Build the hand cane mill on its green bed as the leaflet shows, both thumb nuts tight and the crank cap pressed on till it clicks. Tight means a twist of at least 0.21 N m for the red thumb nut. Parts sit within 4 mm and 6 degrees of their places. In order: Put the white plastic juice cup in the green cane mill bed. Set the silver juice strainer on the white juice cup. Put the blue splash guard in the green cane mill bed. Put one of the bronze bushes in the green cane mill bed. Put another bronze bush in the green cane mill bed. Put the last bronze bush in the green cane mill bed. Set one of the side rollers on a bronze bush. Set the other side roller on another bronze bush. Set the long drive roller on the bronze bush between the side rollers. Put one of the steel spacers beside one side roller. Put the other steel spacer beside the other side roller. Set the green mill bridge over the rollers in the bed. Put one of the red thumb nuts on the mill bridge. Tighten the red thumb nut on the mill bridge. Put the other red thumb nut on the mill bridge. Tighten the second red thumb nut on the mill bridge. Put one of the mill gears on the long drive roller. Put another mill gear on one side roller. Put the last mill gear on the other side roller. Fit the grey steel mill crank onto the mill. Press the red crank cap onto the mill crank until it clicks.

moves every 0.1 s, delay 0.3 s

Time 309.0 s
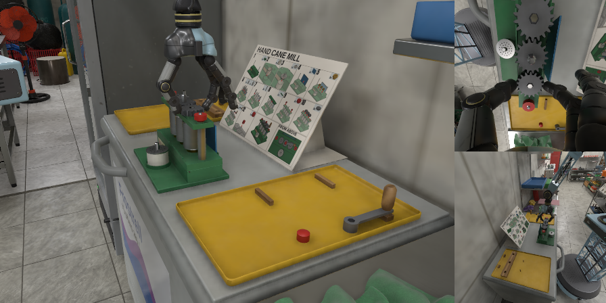C523 R480562466501600499591500541052t500461675i530595676m500536678r470595676e417396452

Rt500499500
Rm500501500
R500498500t500497500m500503500
R500496500t500493500i500510495m500507500r500509495
R500492500t500494500i500517491r500517491
R500489500t500496500i500517490m500503500r500517490
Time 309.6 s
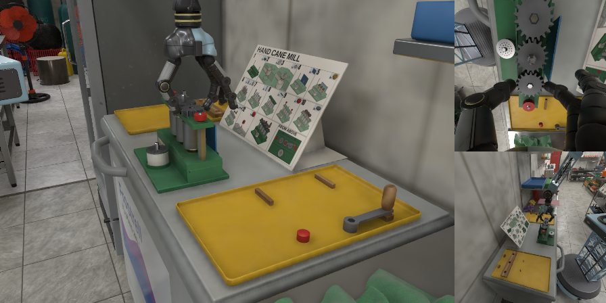C523 R480562466501600499591500541056t500459675i530595676m500539678r470596676e417396452

R500486500t500499500i500516489r500516489
R500486500i500513490r500513490
R500491500i500510493
Ri500506495r500505496
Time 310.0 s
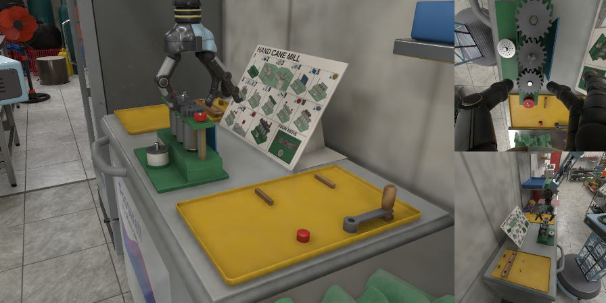C523 R480559466501600499591500541067t500454675i530612667m500544678r470612667e414394451

Rr500502498
Rr500501499
Rm500501500
Rt500493503i500496504m500507502r500496503
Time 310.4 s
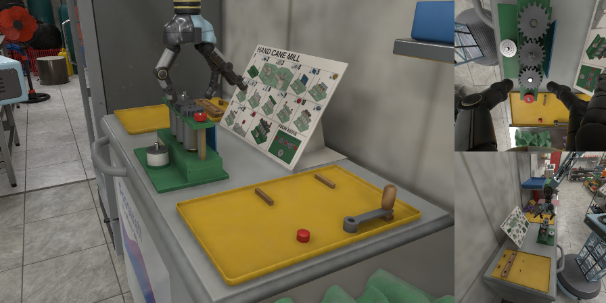C523 R480555466501600499591500541067t500454675i530624658m500544678r470624658e412393451

Rt500478505i500485512m500520504r500485511
Rt500464503i500474518m500536502r500474517
Rt500462498i500472516m500535498r500473516
Rt500475496i500480510m500521497r500481510
Rt500487496m500512497
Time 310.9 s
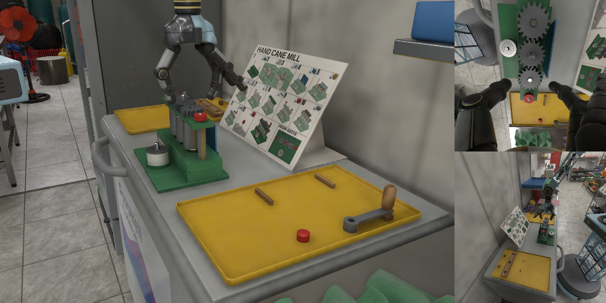C523 R480555466501600499591500541095t500440680i530615665m500558681r470614665e412393451

hold
hold
R506496496500497500500t500499499i500498500m500499500r500497500
R515493490500493500500t500504499i500495500m500494500r500494500
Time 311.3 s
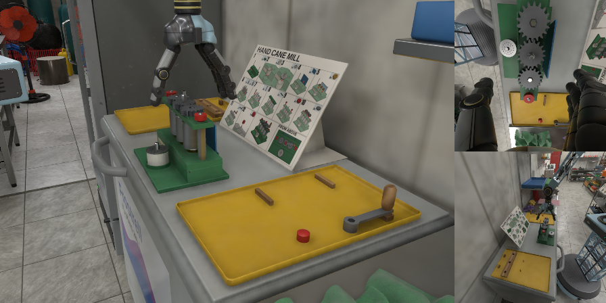C523 R480555466501600499591500541152t500410677i530591678m500588679r470592678e412393451

R527495482501487499500t500508500i500492500m500491500r500492500
R536500475501482499500t500510500i500490500m500490500r500491500
R542504471501479499500t500510500i500490500m500491500r500490500
R544507470501479499500t500509500i500490500m500490500r500490500
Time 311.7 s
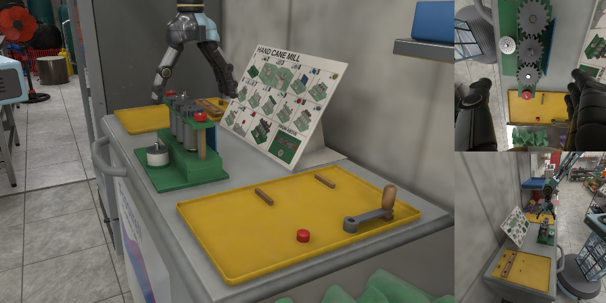C523 R483554464501600499589499546152t500410676i530588678m500587679r470587678e413393449

R544508470501478499500t500507500i500490500m500490500r500490500
R545509470501478499500t500506500i500490500m500490500r500490500
R545510470502478499500t500506500i500489500m500489500r500489500
R544510470502479499500t500507500i500489500m500490500r500489500
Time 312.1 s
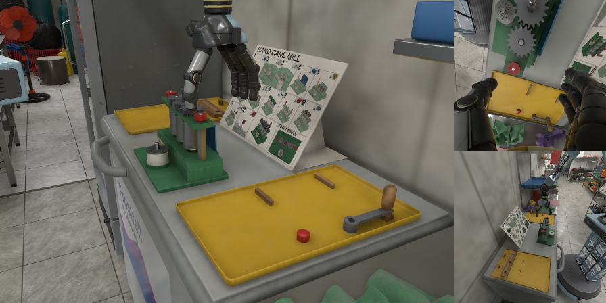C523 R501556451502600501569498572126t500423677i530573679m500572679r470573678e426400439

R544510470501479499500t500508499i500489500m500489500r500489500
R545510470501478498500t500509499i500490500m500489500r500489500
R545510470502478499500t500509500i500489500m500489500r500489500
R544510470502478499500t500509500i500489500m500489500r500489500
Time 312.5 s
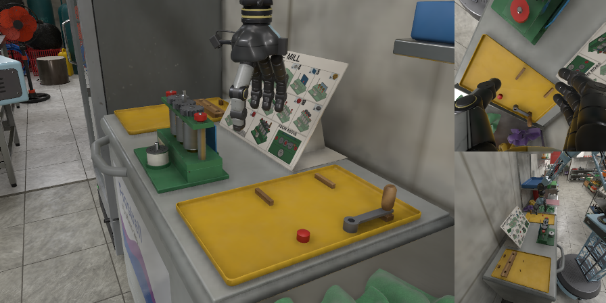C523 R520559438501600504543496590106t500430677i530560679m500559679r470560678e439410427

R544510470501478499500t500510500i500489500m500489500r500489500
R545511471501478499500t500510500i500489500m500489500r500488500
R545511470502479499500t500510500i500489500m500489500r500488500
R544513470502479499500t500510500i500488500m500488500r500488500
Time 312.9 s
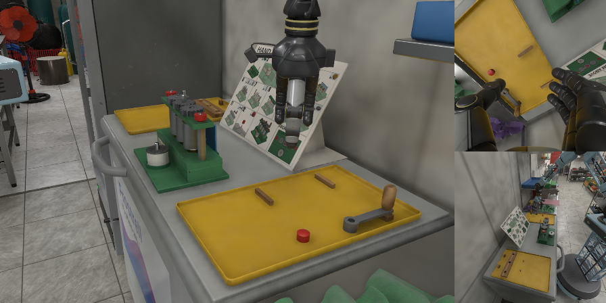C523 R539564425500600506511494599082t500441676i530546679m500546679r470546678e451424414

R543514471501479499500t500511500i500488500m500488500r500489500
R541515474501480499500t500512500i500488500m500488500r500489500
R533516479501484499500t500512500i500494500m500494500r500494500
R523517484500489499500t500512499i500494499m500494499r500494499
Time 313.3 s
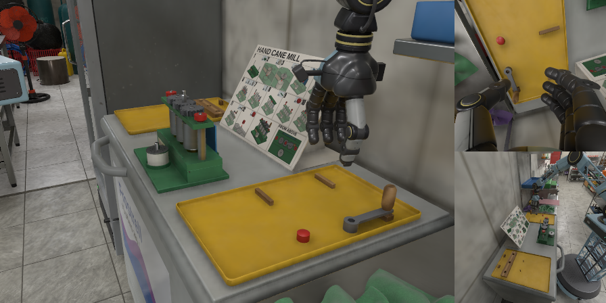C523 R558569412498600508479492597056t500452676i530533679m500532679r470532678e462442404

R511518493500494499500t500512500r500496500
R504518499t500512500
R500511500t500502500i500498500m500498500r500499500
Rt500505498i500496499m500496499r500496499
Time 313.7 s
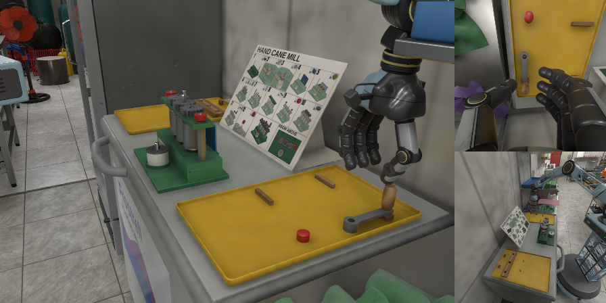C523 R569575404496600508460490591036t500464676i530524678m500523678r470524678e468456400

Rt500503500i500499500m500500501r500499500
Rt500503499m500499500r500499500
Rt500507498i500498499m500498499r500498499
Rt500502500i500501500m500501500r500501500
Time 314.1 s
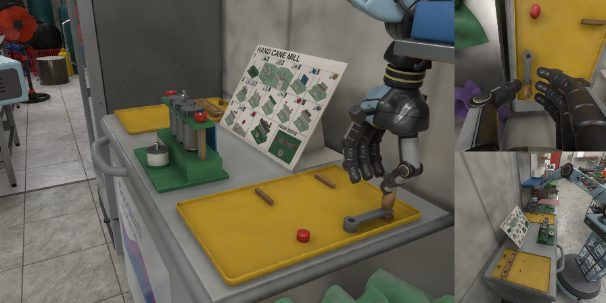C523 R571579404496600508458491590022t500473675i530520677m500519678r470520678e469459400

Rt500501500i500499500m500501500r500500499
Rt500504499i500498500m500498500r500498500
R500502500t500500501i500501501m500501501r500502501
R500510500500501500500t500499501i500502501m500502500r500502501
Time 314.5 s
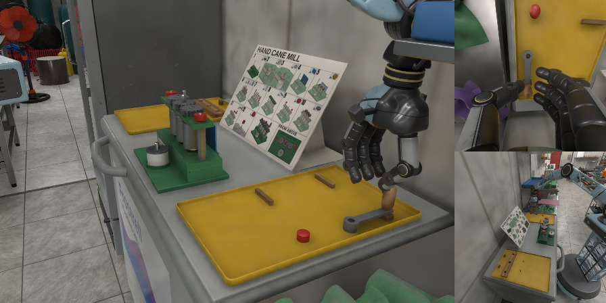C523 R570579404496600508458491590019t500477675i530519677m500519678r470519677e469459400

R500520500
R500530500
R500534499
R499530500
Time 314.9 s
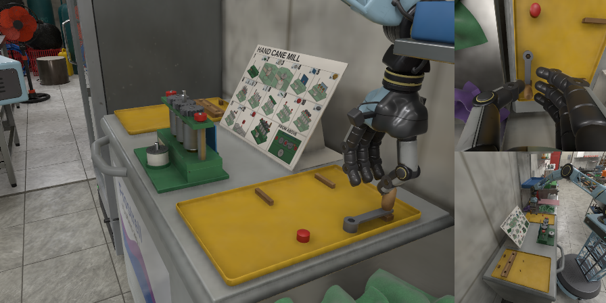C523 R570584404496600508459491591019t500478675i530520678m500520678r470520678e470462400

R500522500
R500516500
R499512500
R499507500
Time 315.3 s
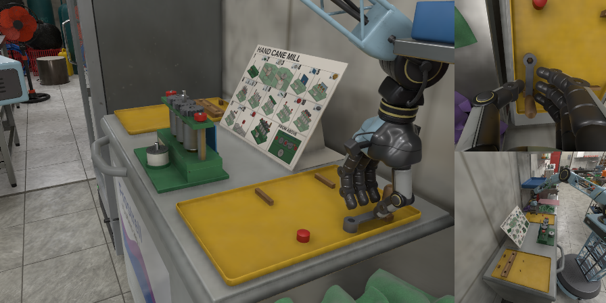C523 R571596404496600508459491591020t500477676i530520678m500521678r470520678e473469400

hold
R500501500
Rt500498501
hold
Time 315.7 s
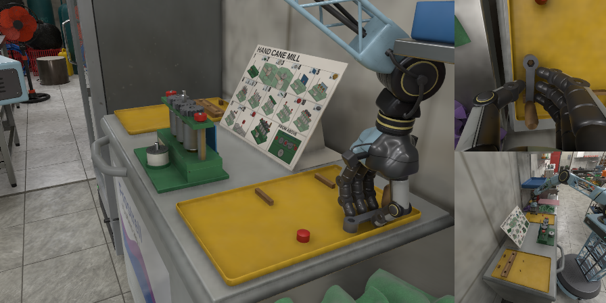C523 R570599404496600508459491591019t500478675i530520678m500521678r470520678e473471399

hold
Rt500502501i500496500m500497500
Rt500504500i500495500m500496500
Rt500501500i500495500m500496500
R500501500500501500500i500499500m500501500
Rt500510496i500494497m500496498r500494498
Rt500521491i500489495m500490496r500489496
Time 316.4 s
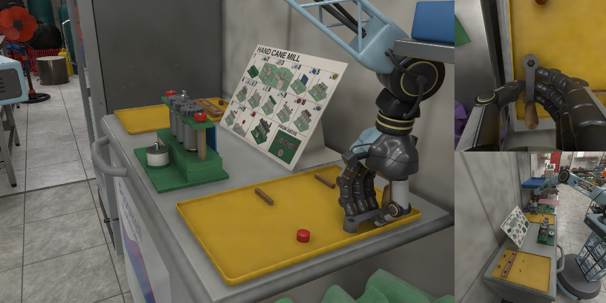C523 R571599404497600508459491591016t500480676i530518679m500519678r470521678e473471399

Rt500527487i500485494m500486495r500484495
Rm500486495
Rr500485495
R500500500499500500500m500486495
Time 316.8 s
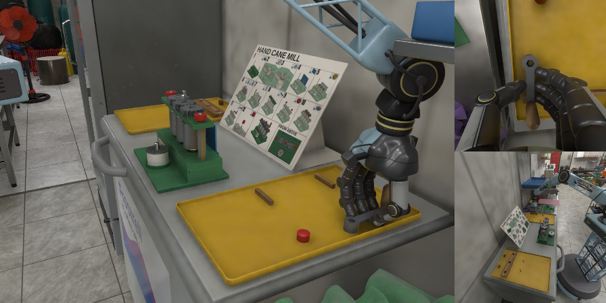C523 R570599404497600508460491591013t500482675i530516678m500518677r470520678e473471399

hold
R500498500
R500491499
R500482500
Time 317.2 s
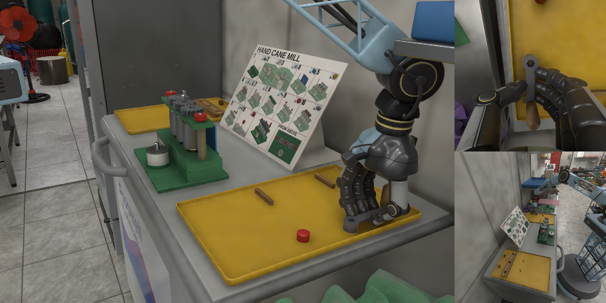C523 R570599404497600508459491591012t500483675i530516678m500518677r470520678e473471400

R499477501
R496475503500502500500
R487476509500506501500
R477475517500510501500
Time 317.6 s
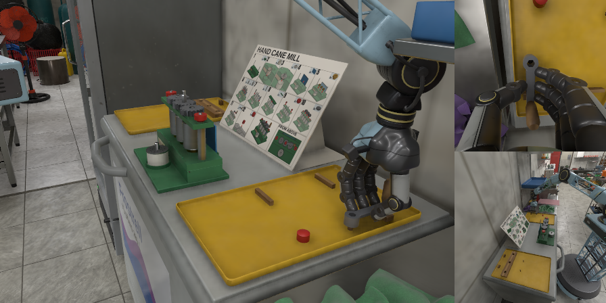C523 R570594404497600508459492591012t500483675i530516678m500518677r470519678e472467400

R467474524500514500500
R461473528500517500500
R458474529500519500500
R458475530500519501500
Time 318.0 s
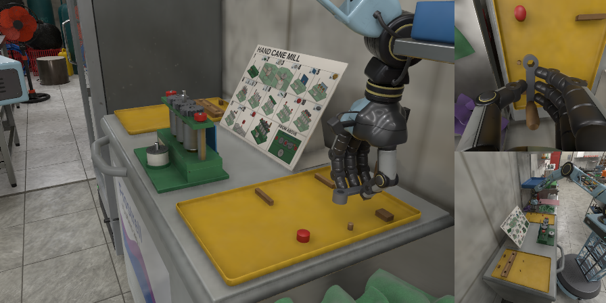C523 R562584410498600508472492596012t500483675i530516678m500518677r470519678e466451402

R457476529500519501500
R458477529500519501500
R457477530500519501500
R457477530500519501500
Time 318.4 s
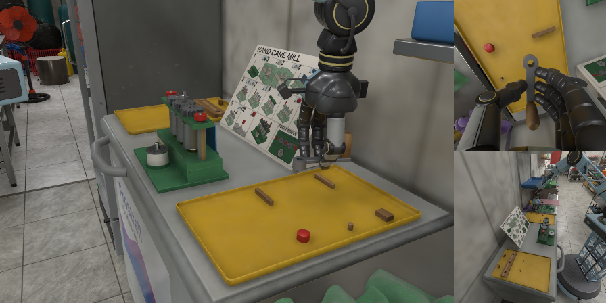C523 R544574423501600508500492600012t500483675i530516678m500518677r470519678e455430411

R457477530501519501500
R458477530501519501500
R458478530500519501500
R458478531500519501500
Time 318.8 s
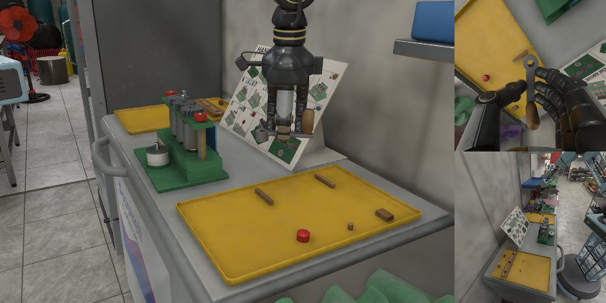C523 R526564436503600508528491596012t500483675i530516678m500518677r470519678e442414421

R457478531500519501500
R458478530500519501500
R458478530500519501500
R458479530500519501500
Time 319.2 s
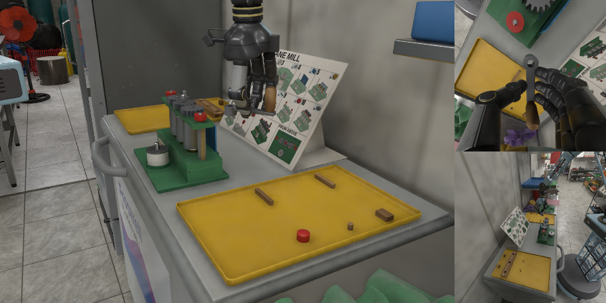C523 R509555449506600507554491584012t500483675i530516678m500518677r470519678e427401432

R458481529500518501500
R460485528499517501500
R467491523499514501500
R476499517500511501500
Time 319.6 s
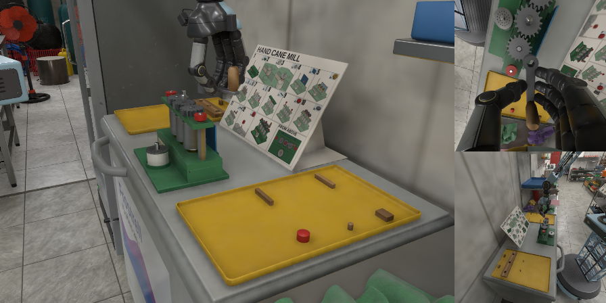C523 R491547461507600506575491565012t500483675i530516678m500518677r470519678e410392441

R488507509
R497512503500502501500
R500510500
hold
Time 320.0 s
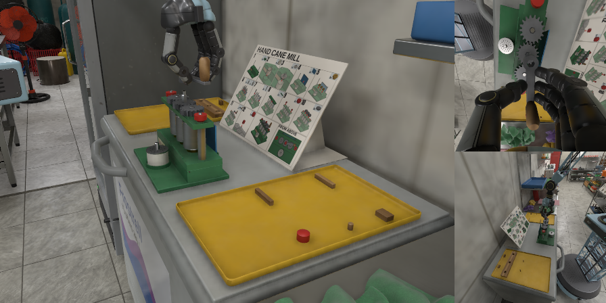C523 R480546469508600505585491552012t500483675i530516678m500518677r470519678e403389446

hold
hold
hold
hold
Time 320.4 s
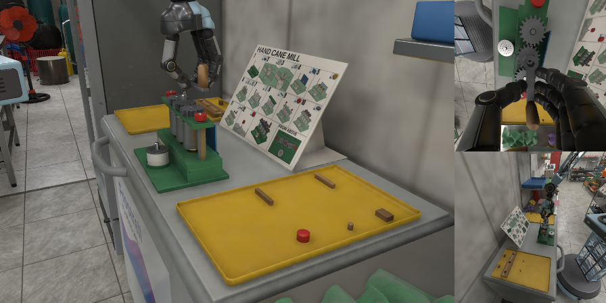C523 R480548469507600504585492552012t500483675i530516678m500518677r470519678e405390447

Rt500524488r500485494
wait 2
R499501500500499499500
R499503500
R499507500501499499500
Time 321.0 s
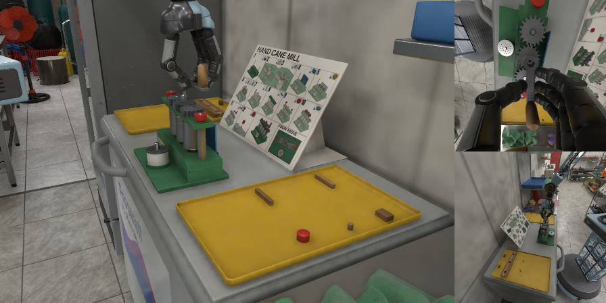C523 R480548469507600504585492552012t500483675i530516678m500518677r470519678e405390446

R500509500
R500508500
R500506500
R499505500
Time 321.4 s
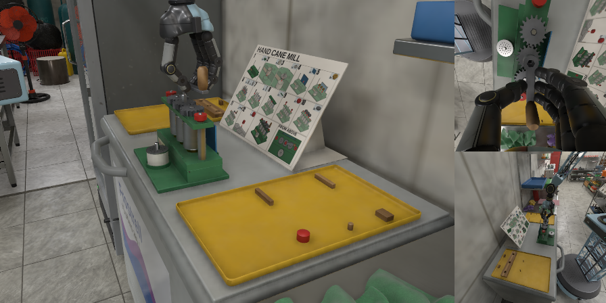C523 R480551469508600505584490553012t500483675i530516678m500518677r470519678e407391446

R499504500
hold
hold
R500499500
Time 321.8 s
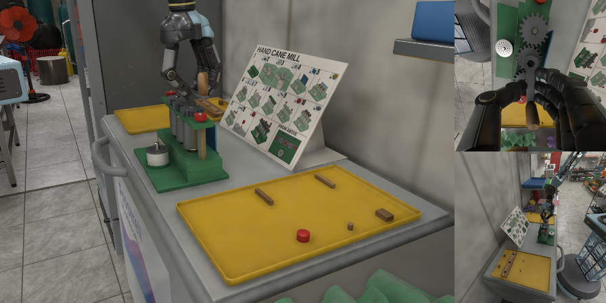C523 R480554469508600505584490553012t500483675i530516678m500518677r470519678e409391447

hold
R500500500
R500503500
R500507500
R500509500
R500508500
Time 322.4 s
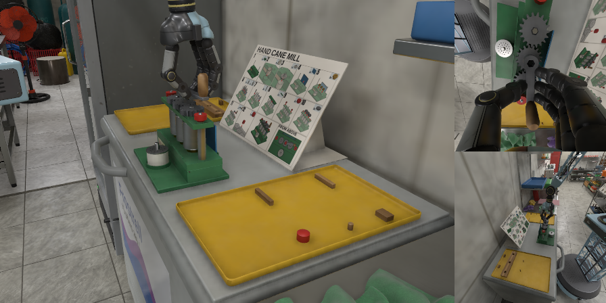C523 R480554469508600505584490553012t500483675i530516678m500518677r470519678e410392447

hold
hold
hold
hold
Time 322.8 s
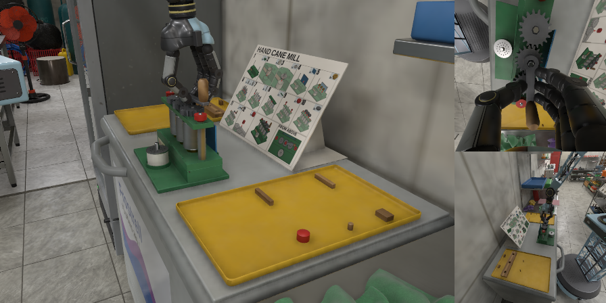C523 R480558469508600505584490553012t500483675i530516678m500518677r470519678e412393448

R500500500t500518492i500489496m500489496r500489496
Rt500506498i500496499m500496499r500496499
Rt500499500i500501500m500501500r500501500
hold
Ri500501500m500501500r500501500
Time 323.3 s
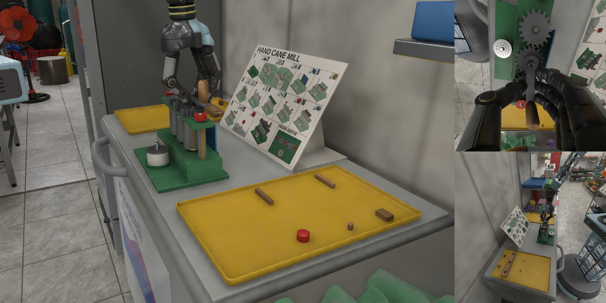C523 R480558469508600505584490553013t500482675i530516678m500518677r470519678e412393448

Rt500500499i500501500m500501500r500501500
R499498500t500498500i500503500m500503500r500503500
R500496500t500494500i500507500m500506500r500505500
R500494500t500493500m500505500
